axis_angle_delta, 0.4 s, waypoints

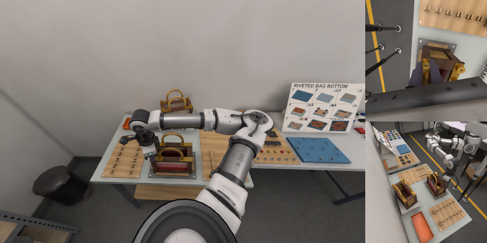R 551 154 145, 0 0 -100, 92 38 0, 18. Base. Camera 252 3 666, 72 3 -70, 4 -100 0

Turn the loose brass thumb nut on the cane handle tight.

position: 0.0 0.0 -0.1; rotation: -0.01 0.00 -1.00 52.2; gripper: 0.9
base: 0.0 0.0 0.0
